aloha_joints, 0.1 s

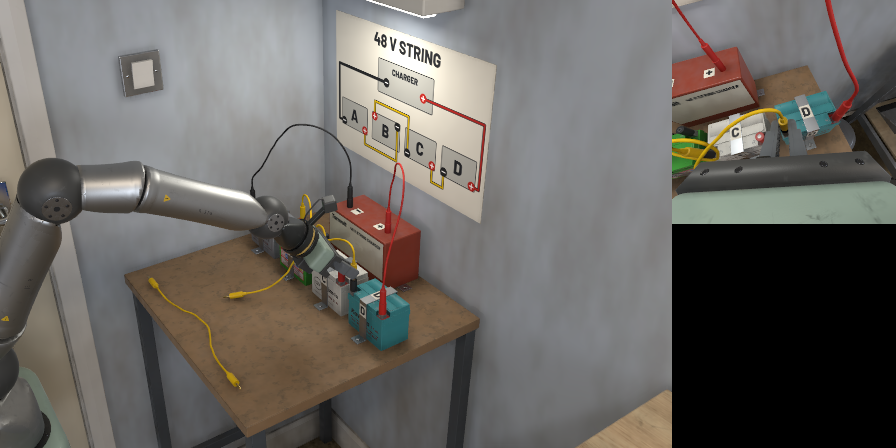R joints 35 23 26 96 -21 17 15, 692 -159 934, 72 -12 -69, -20 -98 -3, 11. Torso joints 332. Camera -4 -1161 1722, 48 73 -49, 83 -56 -1
[0.615, 0.408, 0.457, 1.680, -0.365, 0.293, 0.254, 0.10, 0.332]

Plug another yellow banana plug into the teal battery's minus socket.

[0.608, 0.421, 0.451, 1.678, -0.368, 0.300, 0.255, 0.00, 0.332]
